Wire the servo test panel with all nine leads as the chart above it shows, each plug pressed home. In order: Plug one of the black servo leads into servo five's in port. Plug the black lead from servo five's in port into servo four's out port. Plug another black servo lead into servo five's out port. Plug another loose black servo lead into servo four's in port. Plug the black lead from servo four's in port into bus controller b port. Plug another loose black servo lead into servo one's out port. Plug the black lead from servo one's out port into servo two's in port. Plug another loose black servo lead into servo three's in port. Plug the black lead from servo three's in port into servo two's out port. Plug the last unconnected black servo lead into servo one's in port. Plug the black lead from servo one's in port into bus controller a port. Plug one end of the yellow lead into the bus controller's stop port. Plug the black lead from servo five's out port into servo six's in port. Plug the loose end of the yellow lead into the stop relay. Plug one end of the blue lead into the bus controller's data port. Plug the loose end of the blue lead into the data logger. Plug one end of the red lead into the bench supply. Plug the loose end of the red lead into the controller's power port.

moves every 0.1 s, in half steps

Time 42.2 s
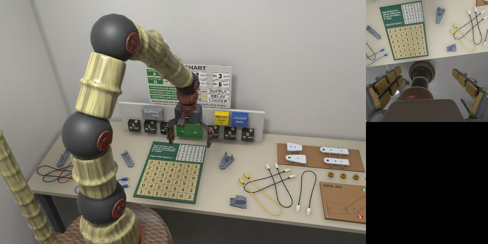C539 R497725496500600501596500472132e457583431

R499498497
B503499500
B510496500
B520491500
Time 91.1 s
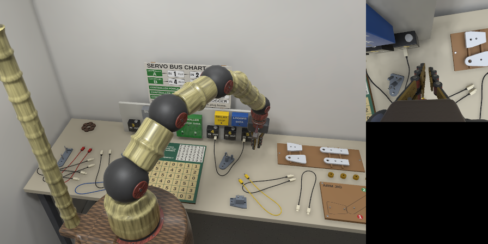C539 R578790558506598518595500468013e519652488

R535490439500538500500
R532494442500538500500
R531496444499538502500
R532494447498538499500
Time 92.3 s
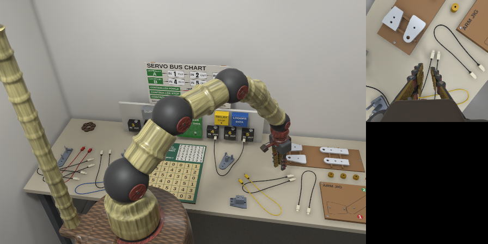C539 R599791524516598508540501408021e529647474

R528524452500530500500
R520526463498520499500
R511522476498510499500
R505516486
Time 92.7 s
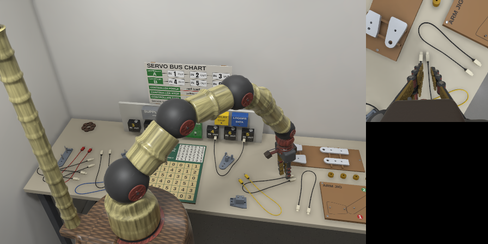C539 R603797517517598505528500404021e533652471

R503508492
hold
R499496497
hold
hold
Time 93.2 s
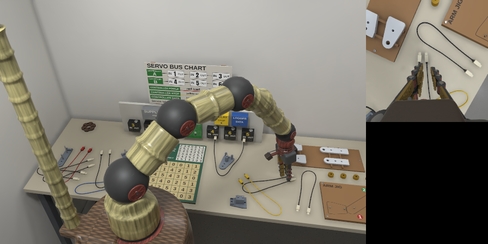C539 R604798516517598505529500404021e533653471

R491514496
R485532494500498500500
R483538493
R491528496
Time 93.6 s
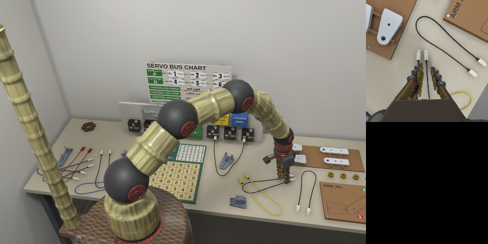C539 R602804516517598505529500404021e534656472

R494518498
R497514498
R509504501
R521500505
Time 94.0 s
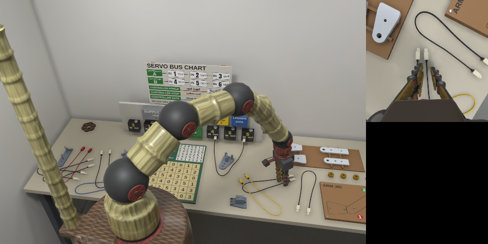C539 R602807516516598505530500404021e534659472

R529500508
R526500508
R523502506501500498500
R515502503
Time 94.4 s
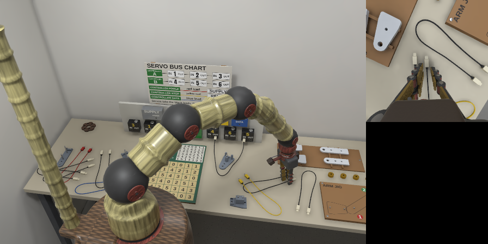C539 R607807518516599506530501405021e536663472

hold
hold
R500500500
hold
R500500500499500497479
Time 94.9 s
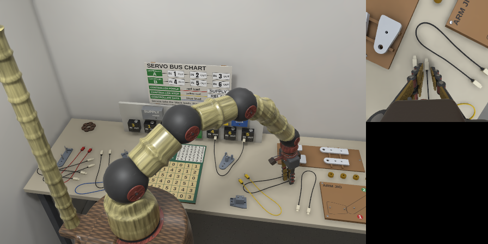C539 R609807518516599506530501405021e537664472

hold
hold
hold
hold
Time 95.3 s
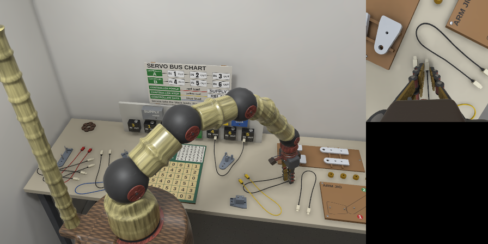C539 R609807518516598506530501405013e537664472

R496500495
hold
hold
R495500497
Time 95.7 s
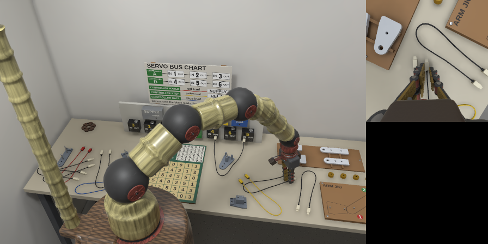C539 R609807518517598506530501405012e537664472

hold
hold
R493476500
R488450507500498500500
R479426524500486500500
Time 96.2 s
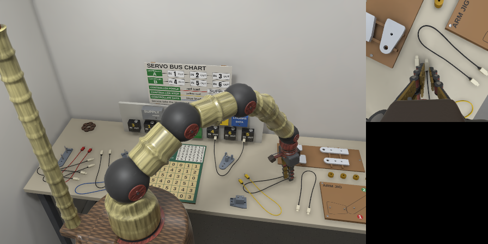C539 R608802519517598506531501405012e536660472

R465424537500474500500
R456440547500466500500
R451462554499462502500
R450482555499462502500
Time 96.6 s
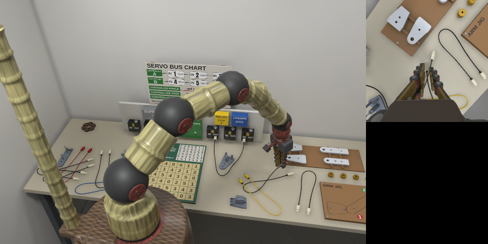C539 R599791530515598510554500416012e530650475

R453490558500462500500
R453494555502462501500
R452494552502460501500
R453496550503462499500
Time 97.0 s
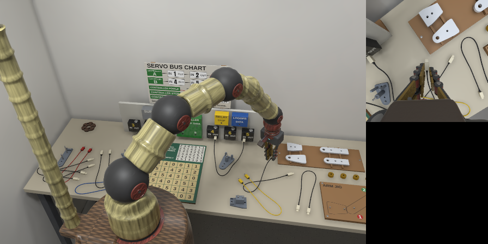C539 R590791541512598513575500434012e526649480

R452496552501462498500
R452498552500462500500
R452498557500462500500
R450498558502462501500
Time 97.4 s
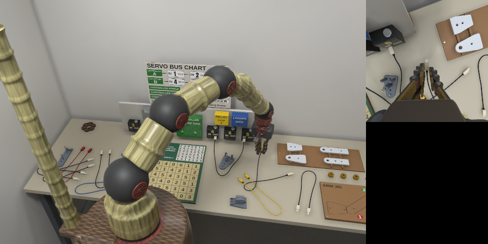C539 R581791551509598516588500453012e521651485

R449498560502462501500
R452504557502466501500
R460508555501472498500
R473514542501482498500
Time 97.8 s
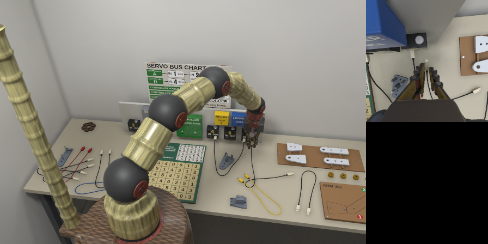C539 R571793565505598517598499478012e517655491

R485514529502490501500
R494512515502496501500
R499506509
hold
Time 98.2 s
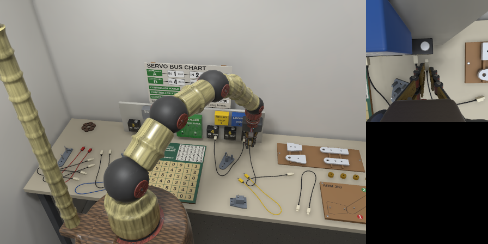C539 R571797569503598518598500481012e517660494

R497498501
hold
hold
hold
R499494502
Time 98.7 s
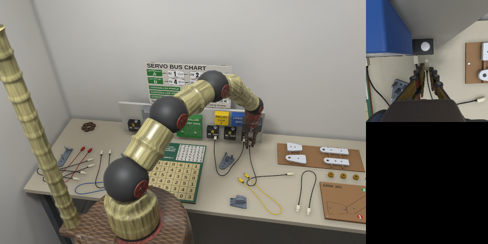C539 R571797569504598518598500481012e517660494

R501494506498498499500
R502496508497498501500
R502496508
R502498508
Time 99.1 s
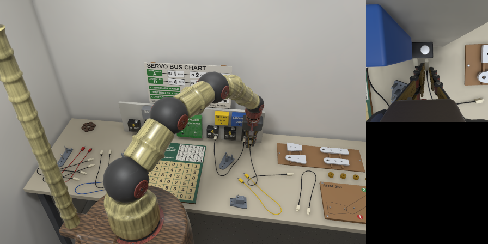C539 R571797571503599517598500482012e517662495

R500494510
R499496509
R501496513
R501496516
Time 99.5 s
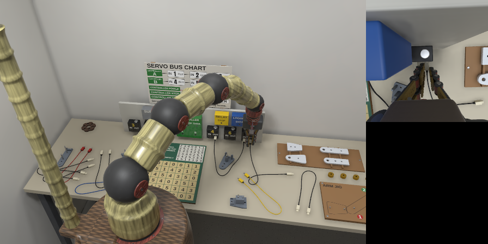C539 R572797572503599516598500482012e517664496

R504496519
R502496518
hold
R501496506
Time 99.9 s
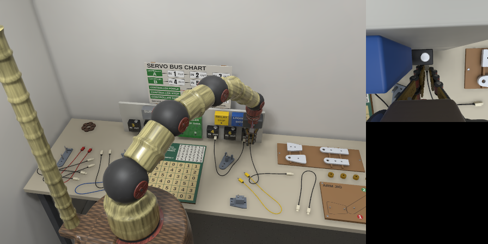C539 R572797574503599515598500482012e517666497

R499496502
R500496500
hold
hold
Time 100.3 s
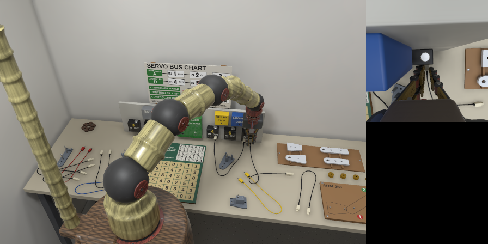C539 R572797574503599516598500482012e517665496

R499496502501500498514
R499496502501500498509
hold
hold
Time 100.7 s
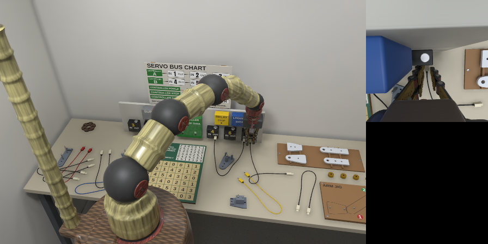C539 R572797574503599516598500482022e517665496

hold
hold
hold
hold
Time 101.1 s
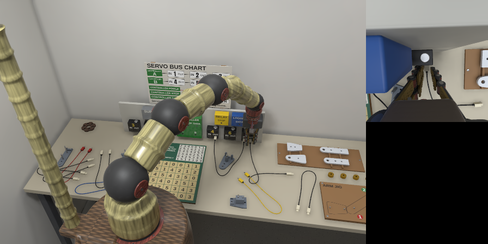C539 R572797574503599516598500482021e517665496

R497482493
R497460483
R503450468500504500500
R510464454500512500500
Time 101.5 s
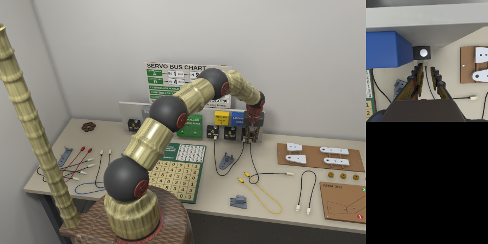C539 R573790570504599517598499480021e516658494

R517482446500522500500
R518494452499532502500
R519494458499538502500
R516498460500540500500
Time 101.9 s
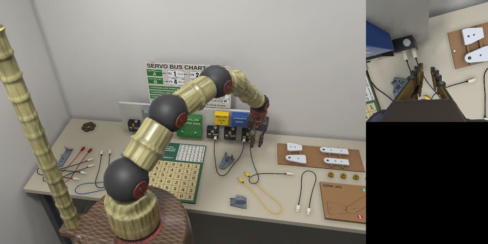C539 R577789560507599515591500458021e518653490

R514496461498540499500
R514494461498540499500
R515494464500540500500
R513496463500540500500
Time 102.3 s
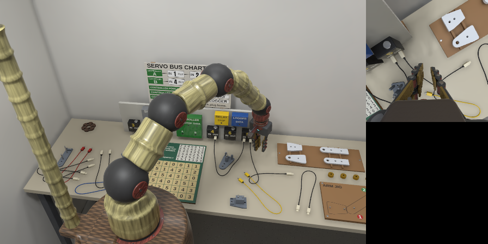C539 R581789553511599513574501433021e519650487

R512498462498540499500
R514496466498540499500
R513496467500538500500
R513496467500538500500
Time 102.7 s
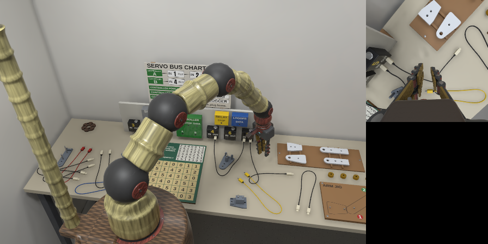C539 R584789546514599509553501415021e520648485

R511496466498540499500
R511496466498540499500
R511494469500540500500
R511494469500540500500
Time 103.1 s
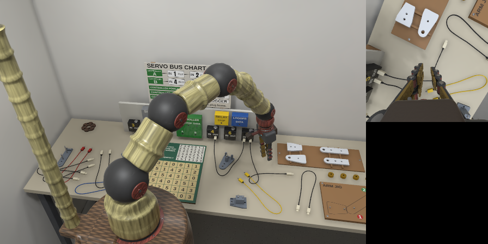C539 R587789539516599505526501403021e521647483

R511496469498540499500
R511498466498540499500
R510496468500540500500
R511494469500540500500
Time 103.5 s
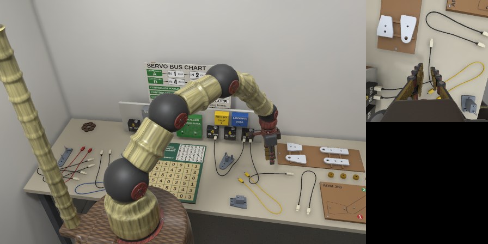C539 R589789533516599500497500400021e523647481

R511494469498540499500
R510496468498540499500
R509498470501540498500
R511496469501540498500
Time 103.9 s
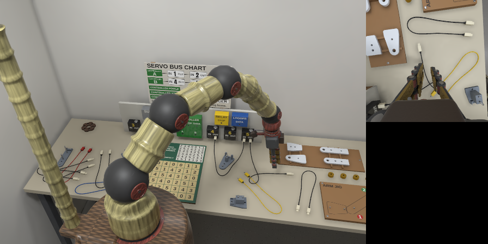C539 R592789527516599495469501405021e524647479

R510496468500540500500
R510496468500538500500
R509498470498538499500
R510496471498540499500
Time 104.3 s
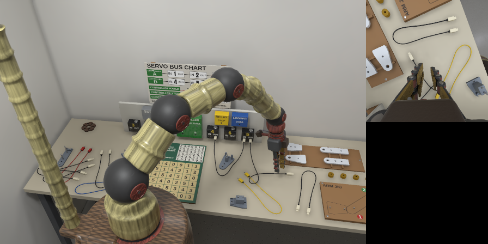C539 R594789521514599491446500416021e526648477

R511496469500540500500
R513494467500540500500
R510496468500540500500
R509496470500540500500
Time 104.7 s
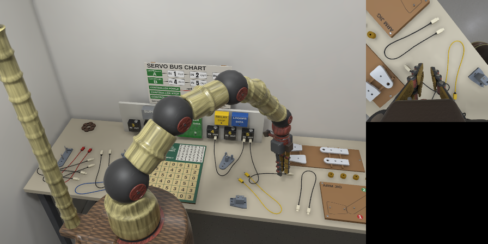C539 R597789514510599487422500438021e529649475

R510496468500540500500
R511494469498540499500
R513496467498538499500
R513496467500538500500
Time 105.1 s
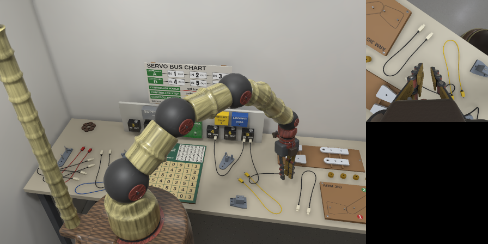C539 R600789508506599485407500462021e532651472

R511496466500540500500
R511494466500540500500
R512496465498540499500
R512498465498540499500
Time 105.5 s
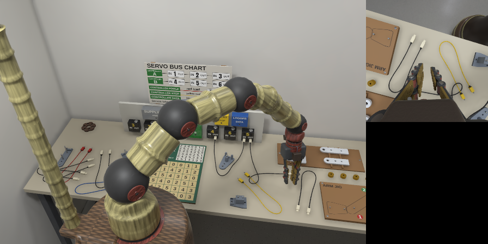C539 R603789501501599483400500491021e535652469

R512500465500540500500
R513502463500540500500
R514504461500540500500
R513506460498540499500
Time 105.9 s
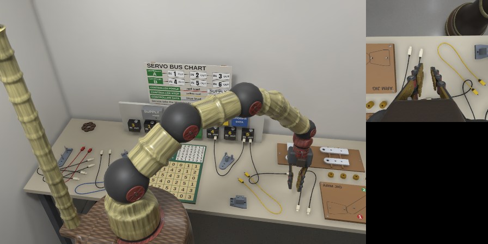C539 R606791494496599484401499516021e539654464

R514510461499538497500
R512516462501538498500
R512520465500532500500
R510522471
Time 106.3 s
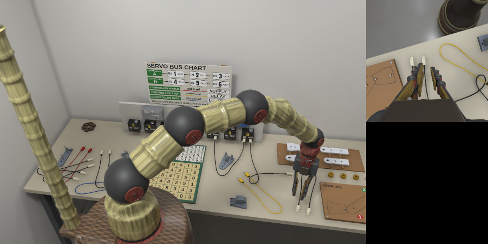C539 R610795486492599485410500543021e542658460

R506520480
R502516487
R500506493
hold
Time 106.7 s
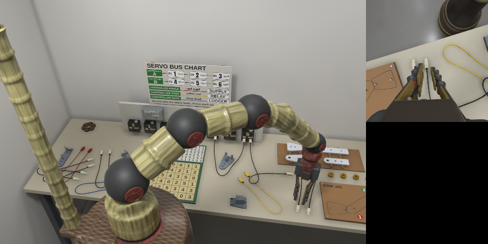C539 R611799484492599485410500543021e544661459

hold
hold
R498514499501496498500
R500532500501494498500
R498538499
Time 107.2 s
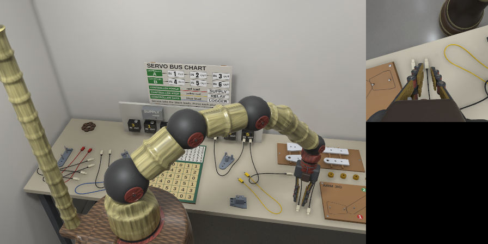C539 R611802484493599485409500541021e544664459

R500528500
R498518499501498498500
R497512498
R497504498
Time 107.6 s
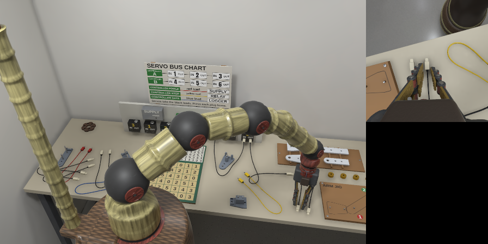C539 R611807484494599485408500540021e545668459

hold
hold
R497500498499500502479
hold
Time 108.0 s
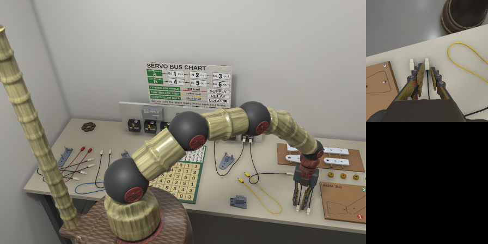C539 R611807484494599485408500540021e545669459

R497500498500500500500
hold
hold
hold
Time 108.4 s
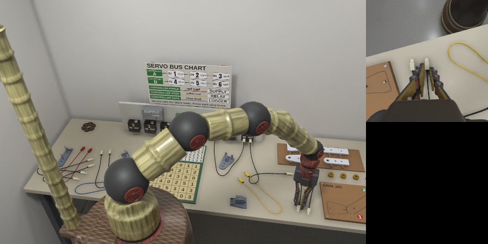C539 R611808484494599485408500540013e545669459

hold
hold
R496494499
R496472502
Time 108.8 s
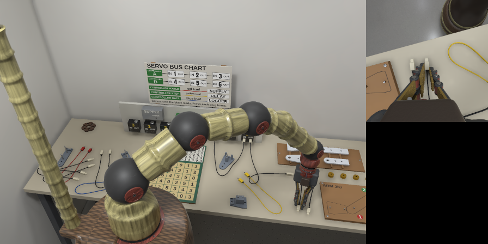C539 R611807484494599485408500540012e545669459

R499446504
R503416509500494500500
R504402515500486500500
R507392522500478500500
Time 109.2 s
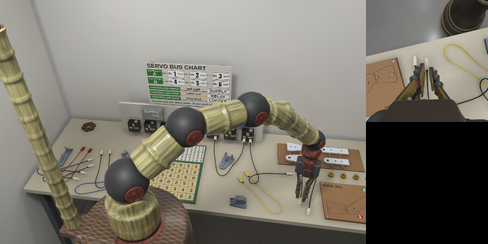C539 R612793486495599485407501536012e543658459

R509388526499474502500
R509386526499470502500
R509384526499468502500
R509384523499468502500
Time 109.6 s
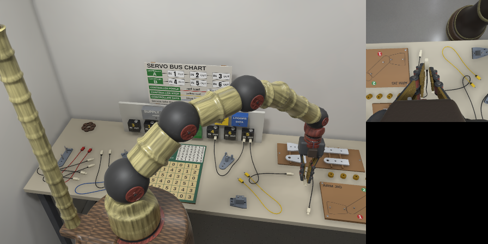C539 R614771491498599484401501515012e538644460

R507382522500468500500
R505382518500466500500
R506380516499464502500
R504382512499464502500
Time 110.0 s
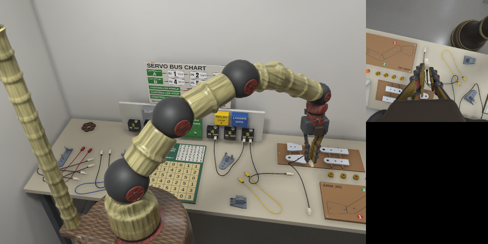C539 R616747496502599484400501490012e532631460

R503384509499464502500
R503382507500462500500
R500380507500462500500
R498382506499462502500
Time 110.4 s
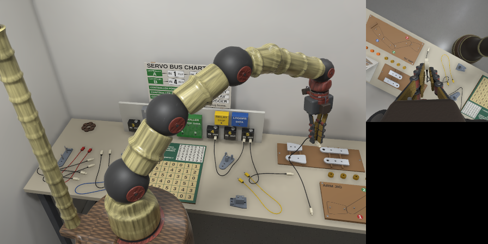C539 R617723498507599485407501464012e526619457

R500382507499460502500
R503386507499460502500
R503386507500462500500
R501386506500462500500
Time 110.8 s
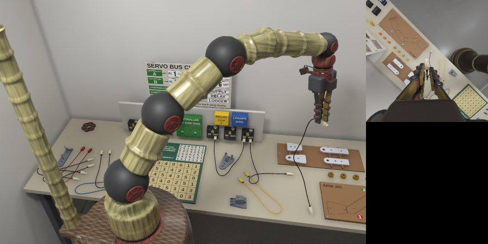C539 R618700500511599487421500439012e521610455

R501386506500460500500
R499386504500460500500
R498388506500462500500
R493390507500462500500
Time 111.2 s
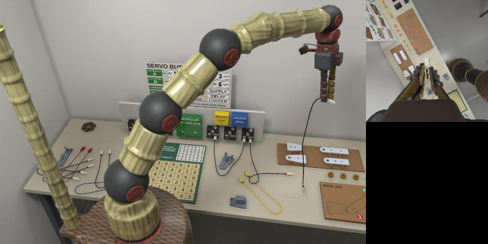C539 R618676501514598490441501419012e518604453

R480398511499462502500
R458414515499464502500
R436436519500466500500
R422464519500468500500
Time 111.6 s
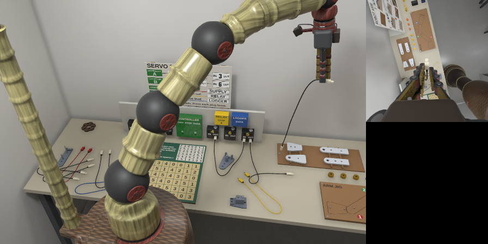C539 R611660505516598494465500407012e511597451

R417484518500470500500
R421498516502472501500
R423504517501472503500
R424506516501472503500
